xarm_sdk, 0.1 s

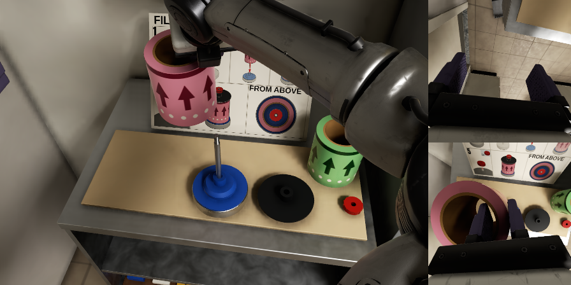R 633 -205 1275, 59 16 -79, 28 -96 1, 27. L 536 173 1257, 0 0 -100, 0 -100 0, 94. Base. Camera 148 -312 1607, 64 14 -75, 15 -99 -5
right.set_servo_cartesian([632.9, -205.3, 1274.9, 179.3, -37.7, 16.5])
right.set_gripper_position(240)
left.set_servo_cartesian([536.1, 172.6, 1256.9, 180.0, 0.0, 0.1])
left.set_gripper_position(850)
base.move(0.0, 0.0, 0.0)

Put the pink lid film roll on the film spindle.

right.set_servo_cartesian([614.5, -246.7, 1271.9, 180.0, -38.1, 15.9])
right.set_gripper_position(5)
left.set_servo_cartesian([536.2, 172.3, 1256.7, 180.0, 0.0, 0.1])
base.move(0.0, -0.2, 0.0)
